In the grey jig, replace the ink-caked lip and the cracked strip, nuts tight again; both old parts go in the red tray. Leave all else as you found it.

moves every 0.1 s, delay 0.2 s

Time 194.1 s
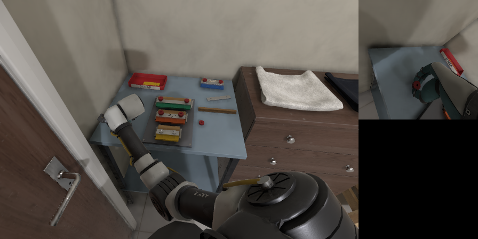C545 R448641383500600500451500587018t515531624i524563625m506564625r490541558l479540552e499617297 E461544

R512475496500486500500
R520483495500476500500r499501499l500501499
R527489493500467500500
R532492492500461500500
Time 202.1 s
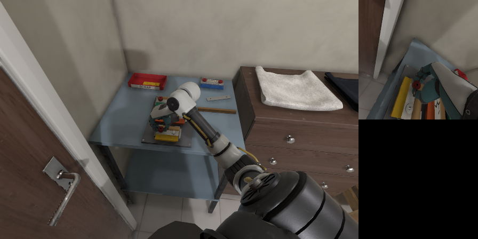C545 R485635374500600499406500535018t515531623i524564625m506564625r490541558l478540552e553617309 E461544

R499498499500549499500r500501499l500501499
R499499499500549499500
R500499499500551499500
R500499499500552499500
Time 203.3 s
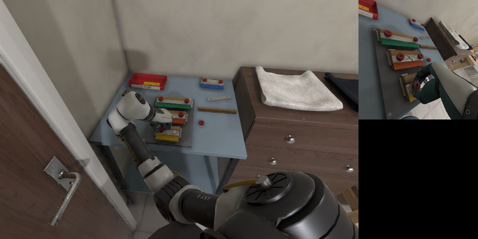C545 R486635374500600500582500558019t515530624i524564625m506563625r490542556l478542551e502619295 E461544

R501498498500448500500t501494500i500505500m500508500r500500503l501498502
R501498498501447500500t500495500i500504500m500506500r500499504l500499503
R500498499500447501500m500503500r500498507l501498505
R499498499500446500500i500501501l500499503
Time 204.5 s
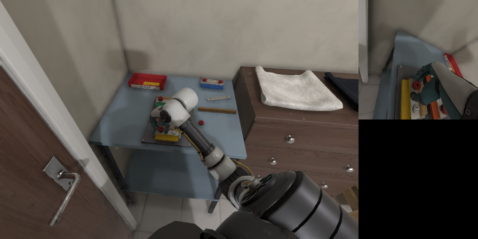C545 R485635374501600501413500549036t515521625i524572626m506572625r490540566l479539559e551619306 E461544

R500498500499446501500t500512500i500488500m500489501
R500497499499446501500t500507500
R499497498499460501500t500506500i500493500m500495500
R499497498500481500500t500505499i499497499m500498499
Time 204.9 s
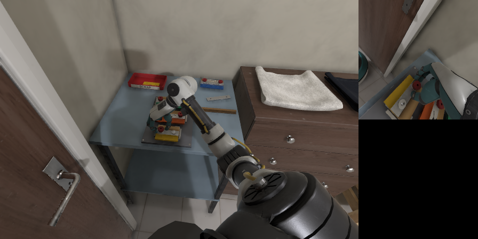C545 R485635374501600501404501473028t515526625i524568626m506569625r490540566l479539559e546611318 E461544

Rt501514496i499495498m500496498r500500498l500501499
R501498499500500500500t501521493i498491497m499492497r500500497l500500497
Rt501521492i498489496m499491495l501500497
Rt501521493i498488496m500489495r500500497l501501497
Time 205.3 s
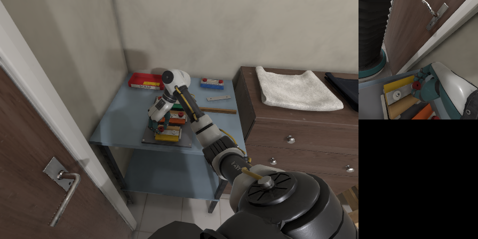C545 R486635373500600500419500441019t515529625i524563626m506564626r490540566l479539559e537607322 E461544

Rr500500497l501501498
Rm500490497l500500498
R500498498500516499500t501520493m499491497r500500497l500500498
R500498499500538499500t500515496i498492498m499493498l500500498
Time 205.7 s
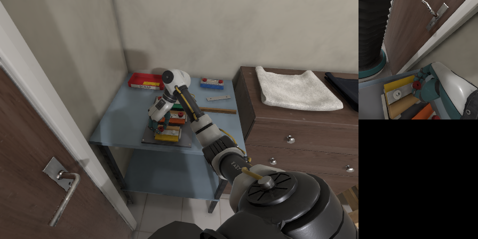C545 R485635374500600500419500441017t515531624i524562626m506563625r491540562l479540555e537607323 E461544

R501498499501550500500r499501497l500501498
R501498498501554500500t502515495
R500498499500553500500t502516495i498490497m500491497l500501499
R499498499500554500500t502519494i498489497m500490496r500501499l500501499
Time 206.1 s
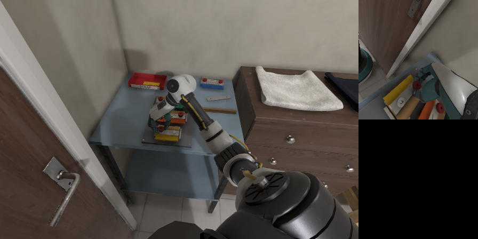C545 R486635374501600500401501483018t514531625i524563626m506564626r490540558l479540553e548611317 E461544

R499498499501552500500t502521493i498488496
R499499499501550500500r500501499l500501499
R499499499500549500500r500501499
R500499499500550499500t503521493
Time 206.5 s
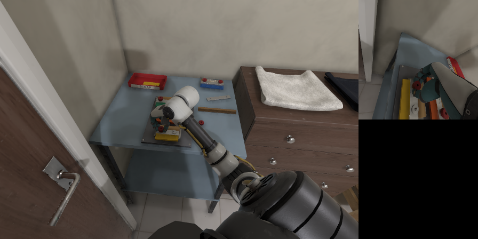C545 R485635374500600500418500558017t514531624i524562626m506564626r490541557l478541551e550621304 E461544

R500499499500550498500
R500499499499552498500
R500499499499553499500
R500499499500554499500
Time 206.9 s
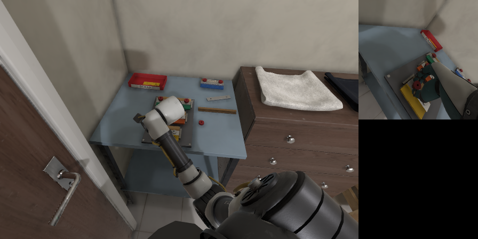C545 R486635374499600500478500598017t514531624i524562626m506564626r490542556l478542551e527628292 E461544

R500498499500552499500
R501498499500550499500
R501498499500543499500t501513497i499493498m500494498r500501500
R501498499500525499500t500502500i500499500m500499500r500501500
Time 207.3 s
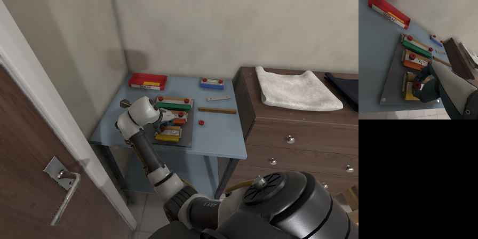C545 R486635374499600499553501585017t514530624i524562626m506563626r490542556l478542551e508623291 E461544

R501498498500502500500t500499500i500502500m500502500r500499500
R501498498500474500500t500497500i500504500m500504500r500499500
R500498498500454500500t500494499i500509499m500508499r500499501l500499501
R500498498500447500500t500492499i499509500m500507500r500498503
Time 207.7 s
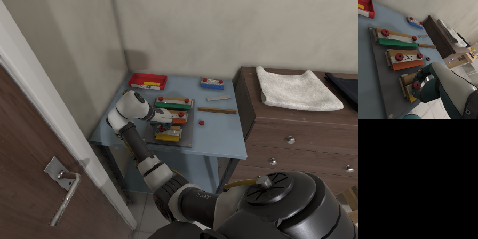C545 R486635374500600500581500559020t514528625i525563626m506564626r490542556l478542551e502619295 E461544

R500498499501447500500t501495500i499506500r500499506l501498505
R500498500501446501500t501499500m500501500l500499504
R499498500500447501500r500500503l501499506
R499498499500449500500i500499500r500500502
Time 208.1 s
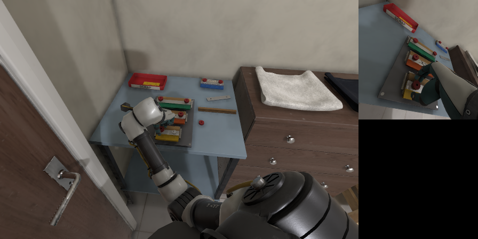C545 R486635374501600499521500598036t514521624i524572626m506572625r490540559l478541553e514626289 E461544

R499498498500450501500r500500502l501499503
R499498498500450501500r500500502
R500498498500451501500r500500502l500500501
R500498498499450501500
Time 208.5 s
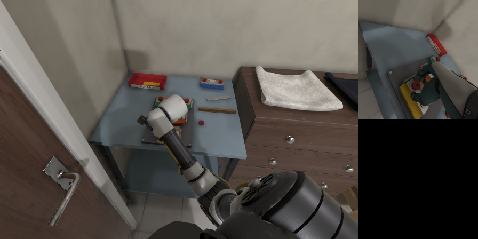C545 R486635374501600500448500586035t515522624i523572626m506572625r490540564l479539558e537626296 E461544

R499498499499448501500
R499497500499447501500
R499497500499447501500t500505500i500495500m500495500
R500497500499447500500t500504500i500496500m500496500
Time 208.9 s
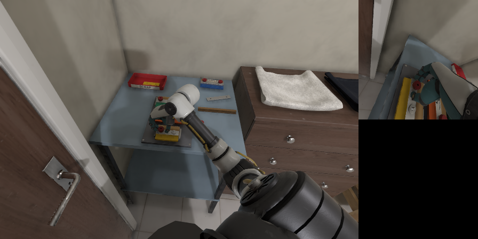C545 R485636374501600500404501526035t515522624i524572626m506572625r490540565l479539560e552616310 E461544

R500498499500448500500t500508499i500496499m500497499l500500499
R499497498500465501500t500504500i500494500m500495500l500499500
R499497498t500504500i500495500l500500501
R501498498500498500500t500497500i500496500l500500501
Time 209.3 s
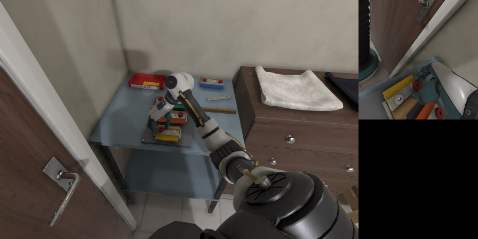C545 R486636374501600500413501451026t515527624i523567625m506568625r490540565l479539559e540609321 E461544

Rt500501500i500498500m500499500
R500498499t501509498i499496499m500497499r500500499l500500498
R499498499500504500500t501517495i499492497m500493497r500500497l501500497
R499499499500522499500t502520494i499490497m500491496
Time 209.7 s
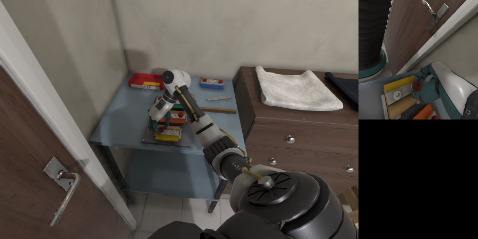C545 R486635373500600500419500441022t515527624i524564626m506564625r490540566l479539560e537607323 E461544

R500499499500542499500i499490497r500500497l501501497
R501498499501551500500i498490497m500491496r500500497
R501498498501553500500l500500498
R500499499500554500500r500500497l500500498
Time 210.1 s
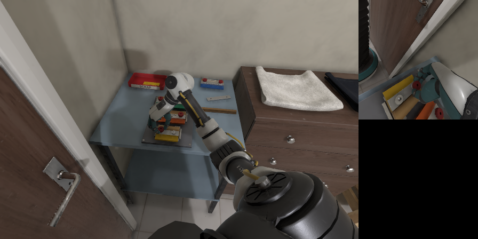C545 R486635374501600500405501470018t515530624i524562625m506564625r491540562l479539557e545610319 E461544

R499499499501553501500
R499498499501552500500r499501497l500501498
R500498499500550500500
R500499499500549500500
